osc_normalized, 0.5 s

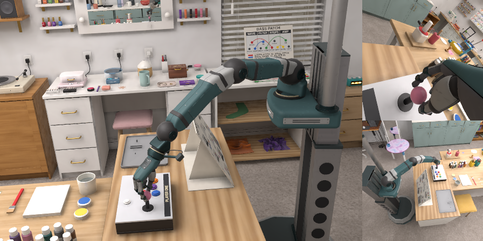R 629 517 118, 0 0 -100, 75 66 0, 8, tips -3 31 124, 34 63 125, 7 44 69. Base. Camera 365 1611 899, 10 -91 -41, -99 -9 -5

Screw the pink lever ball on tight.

[0.000, 0.000, 0.000, 0.000, 0.000, 0.000, 1.00, 0.057, 0.010, -0.002, -0.044, -0.012, -0.006, 0.000, 0.000, 0.000, 0.000, 0.000, 0.000]
